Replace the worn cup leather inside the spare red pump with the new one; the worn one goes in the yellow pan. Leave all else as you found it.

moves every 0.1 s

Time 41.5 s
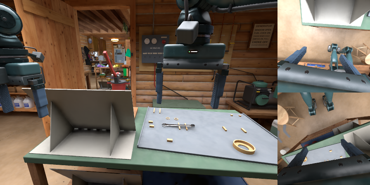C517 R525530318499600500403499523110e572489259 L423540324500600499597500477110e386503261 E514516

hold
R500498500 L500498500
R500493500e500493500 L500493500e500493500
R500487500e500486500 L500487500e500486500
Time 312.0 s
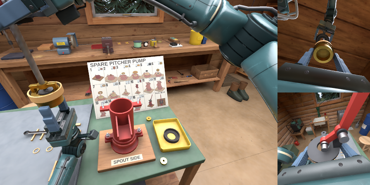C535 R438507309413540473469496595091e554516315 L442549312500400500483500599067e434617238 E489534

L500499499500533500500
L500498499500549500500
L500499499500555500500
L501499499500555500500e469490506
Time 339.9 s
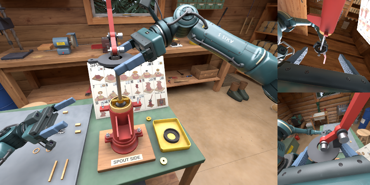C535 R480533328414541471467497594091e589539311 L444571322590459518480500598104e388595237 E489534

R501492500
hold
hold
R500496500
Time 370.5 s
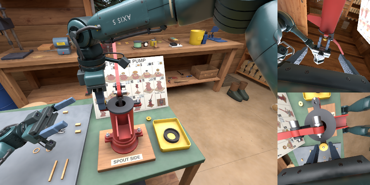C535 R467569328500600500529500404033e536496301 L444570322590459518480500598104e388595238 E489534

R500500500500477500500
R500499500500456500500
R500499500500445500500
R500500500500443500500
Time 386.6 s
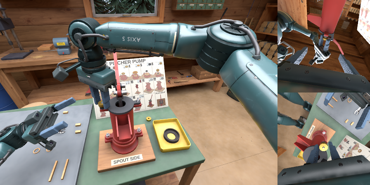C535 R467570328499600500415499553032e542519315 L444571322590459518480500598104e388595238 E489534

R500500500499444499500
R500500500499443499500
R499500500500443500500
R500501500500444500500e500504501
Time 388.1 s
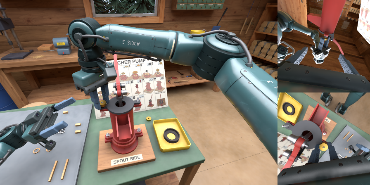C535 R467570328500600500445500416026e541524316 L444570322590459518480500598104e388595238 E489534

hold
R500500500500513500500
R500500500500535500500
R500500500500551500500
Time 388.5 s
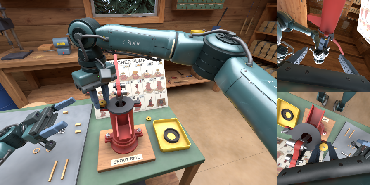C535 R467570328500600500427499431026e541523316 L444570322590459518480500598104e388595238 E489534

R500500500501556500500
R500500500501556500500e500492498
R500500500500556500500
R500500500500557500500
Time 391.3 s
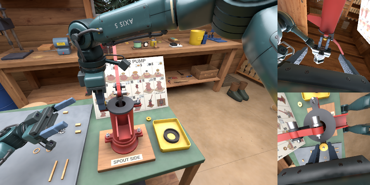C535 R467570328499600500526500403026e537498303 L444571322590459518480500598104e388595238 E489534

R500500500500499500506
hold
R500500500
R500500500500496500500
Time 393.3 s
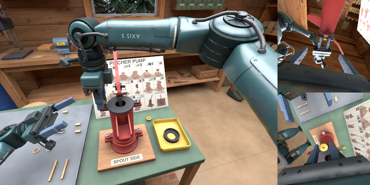C535 R467570328499600500483500598032e542515314 L444570322590459518480500598104e388595237 E489534

R500500500500444499500
R500500500500443500500e500505502
R500500500499443500500
R500500500499443500500
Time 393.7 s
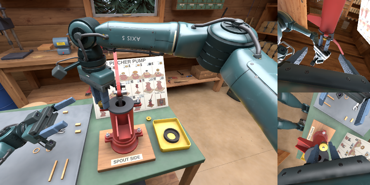C535 R467570328499600500422500562032e542519315 L444570322590459518480500598104e388595238 E489534

R500500500500443500500
R500500500500444500500
R500500500500444500500
R500500500500443499500
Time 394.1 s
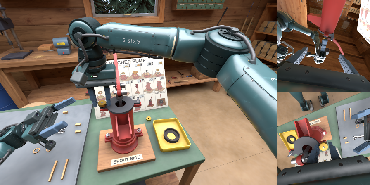C535 R467569328499600500401499484032e542522316 L444570322590459518480500598104e388595238 E489534

R500500500500443499500
R500500500500447500500e499502501
R500500500499467500500
R500500500500488500500
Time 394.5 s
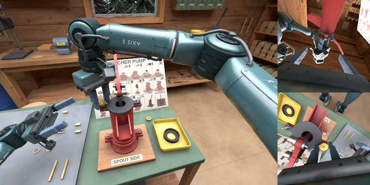C535 R467570328499600500441500419032e541524316 L444570322590459518480500598104e388595238 E489534

R500500500500498500500
R500500500
hold
hold
R500500500500500500468
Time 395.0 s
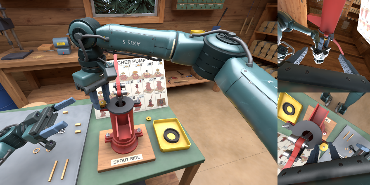C535 R467570328499600500445500416032e541524316 L444570322590459518480500598104e388595238 E489534

hold
hold
hold
R500500500500512500500
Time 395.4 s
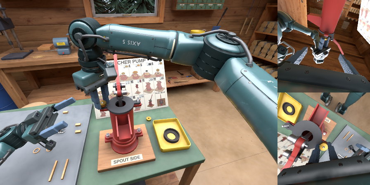C535 R467570328499600500444499417025e541524316 L444570322590459518480500598104e388595238 E489534

R500500500500532500500
R500500500500546500500
R500500500500551500500
R500500500501552500500
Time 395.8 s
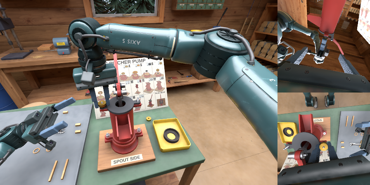C535 R467570328499600500405499470025e541523316 L444570322590459518480500598104e388595238 E489534

R500500500501552500500
R500500500500552500500
R500500500500552500500e500491497
R499500500500552500500
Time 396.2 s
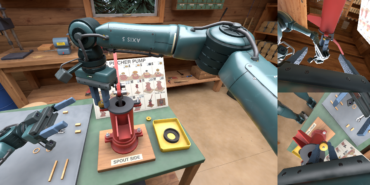C535 R467570328500600500410500545025e542520315 L444570322590459518480500598104e388595238 E489534

R499500500500551500500
R499500500501551500500
R499500500501552500500
R499500500501552500500
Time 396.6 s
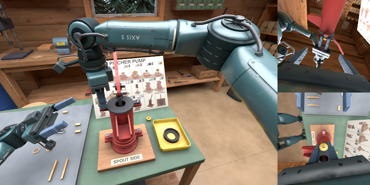C535 R467570328500600500466500594025e541517314 L444570322590459518480500598104e388595238 E489534

R499500500501552501500
R499500500501552501500e500489496
R499500500501552500500
R499500500501540500500
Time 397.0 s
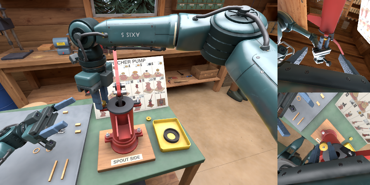C535 R467570328500600499539501592025e541513313 L444570322590459518480500598104e388595238 E489534

R499500501501520500500
hold
hold
R499500501500508500500
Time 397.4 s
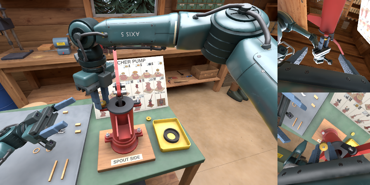C535 R467570328500600500548501588025e541512312 L444570322590459518480500598104e388595238 E489534

R499500501500517500500
R499500501501521500500
R499500501501521500500
R499500501501520500500
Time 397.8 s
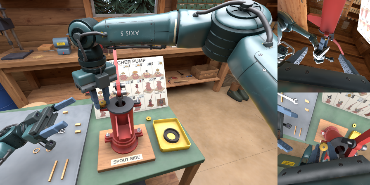C535 R467570328500600500573501568025e541511312 L444570322590459518480500598104e388595238 E489534

R499500501501519500500
R499500501500518500500
R499500501500518500500
R499500501501519500500
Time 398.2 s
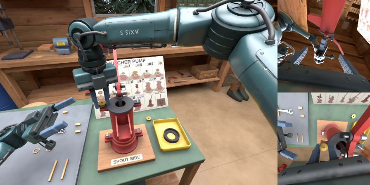C535 R467570328500600499587501549025e541510311 L444570322590459518480500598104e388595238 E489534

R499500501501519500500
R499500501501518500500
R499499501500517500500
R499499501500513500500
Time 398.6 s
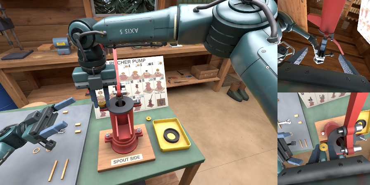C535 R467570328500600499597501524025e540508310 L444570322590459518480500598104e388595238 E489534

R499499501501509500500
R499499501501507500500
R500500500500498500500
hold
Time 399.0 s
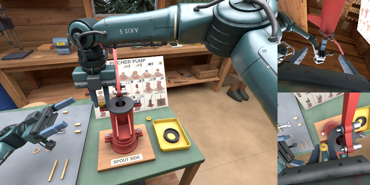C535 R467570328499600500598501518025e541508310 L444570322590459518480500598104e388595238 E489534

hold
hold
hold
R500500500500499500510
R500500500500499500509
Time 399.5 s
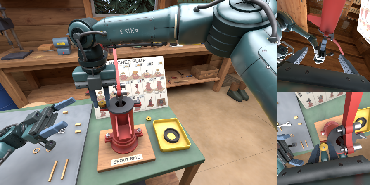C535 R467570328499600500598501519031e541508310 L444570322590459518480500598104e388595238 E489534

hold
hold
R500493500
R500477500
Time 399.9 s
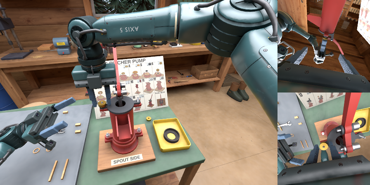C535 R467568328500600500598500519034e541508310 L444570322590459518480500598104e388595237 E489534

R506465501
R518463503
R532472507
R544486509
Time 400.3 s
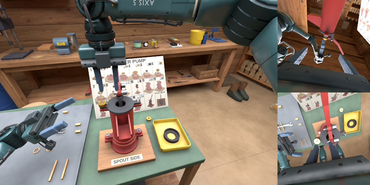C535 R477554330499600500598501519034e547502308 L444570322590459518480500598104e388595238 E489534

R551497511
R553500511
R552500511
R552500511e543503492
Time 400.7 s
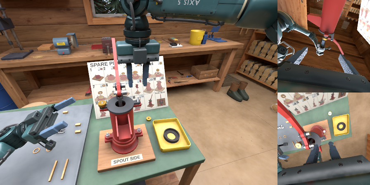C535 R497554335499600500598501519034e567503308 L444570322590459518480500598104e388595237 E489534

R552501511e541504490
R552503512e539507490
R546511516500499499500
R536523521
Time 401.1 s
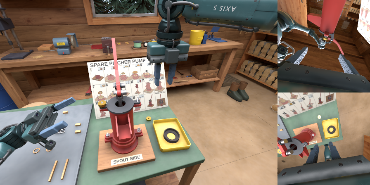C535 R520557342500600500598500520034e584506304 L444570322590459518480500598104e388595238 E489534

R521535524
R503542526
R491544525500500500500
R485545524
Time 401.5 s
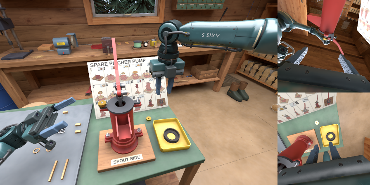C535 R521575352500600499598500520034e584515308 L444570322590459518480500598104e388595237 E489534

R484546524
R483546524
R483546523
R484546522e473523513
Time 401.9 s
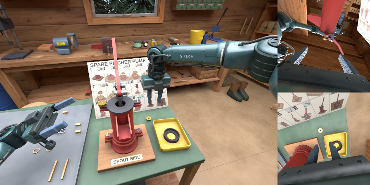C535 R514595362500600499598500520034e573525315 L444570322590459518480500598104e388595237 E489534

R486547520e473523511
R489549515
R493548509
R497539504
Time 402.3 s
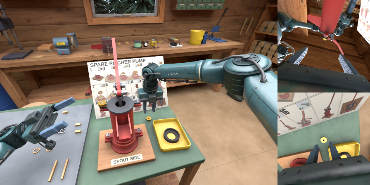C535 R510615367500600499598500520034e564536319 L444570322590459518480500598104e388595237 E489534

R499526501
R500512500
hold
hold
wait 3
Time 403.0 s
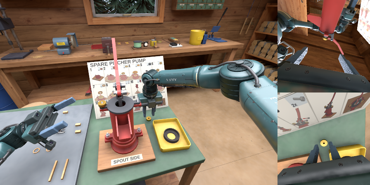C535 R510620367500600500598500520034e563539319 L444570322590459518480500598104e388595238 E489534

hold
R500509499
R500518498
R500520498
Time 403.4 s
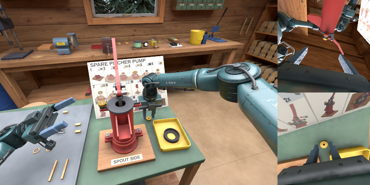C535 R510625367500600500598500520034e562541319 L444570322590459518480500598104e388595238 E489534

R500514500
R500508500500499500500
hold
hold
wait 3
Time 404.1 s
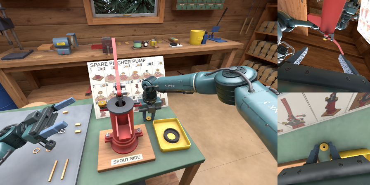C535 R510627367500600500598500521034e562544319 L444570322590459518480500598104e388595238 E489534

R500500500500500500484
hold
hold
hold
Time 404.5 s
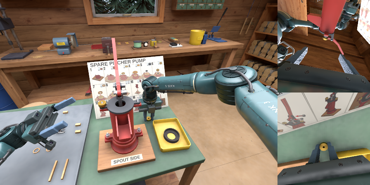C535 R510627367500600500598500521025e562544319 L444570322590459518480500598104e388595238 E489534

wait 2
R500497500
R500482500
R501465499500498500500
R503453495500484500500
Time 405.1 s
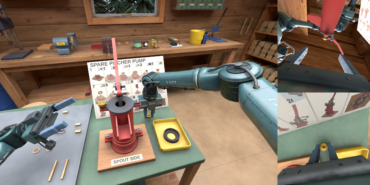C535 R511620367500600500597500522025e564540319 L444570322590459518480500598104e388595237 E489534

R506449490499468500500
R510449485499455500500
R514450480499447500500
R515451478499444500500e527477488
